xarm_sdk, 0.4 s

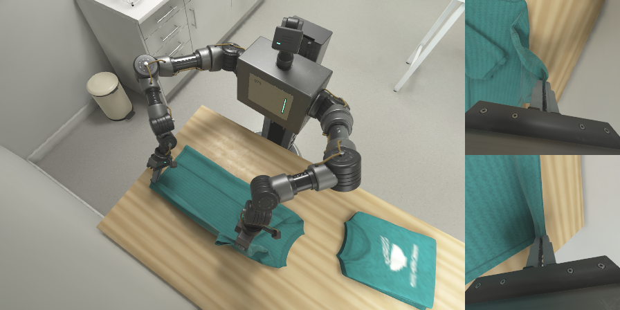R 678 -232 835, 67 6 -74, 74 2 67, 4. L 686 266 969, 37 3 -93, 92 12 37, 4. Base. Camera 812 330 1937, -36 -29 -89, -61 80 -1
right.set_servo_cartesian([677.9, -232.3, 835.3, 137.8, -1.6, 93.1])
right.set_gripper_position(31)
left.set_servo_cartesian([685.7, 266.3, 969.0, 158.4, 0.9, 97.2])
left.set_gripper_position(28)
base.move(0.0, 0.0, 0.0)

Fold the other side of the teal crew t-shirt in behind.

right.set_servo_cartesian([677.8, -232.4, 835.4, 137.8, -1.5, 93.1])
right.set_gripper_position(0)
left.set_servo_cartesian([688.7, 266.8, 962.7, 155.5, 0.9, 96.4])
left.set_gripper_position(18)
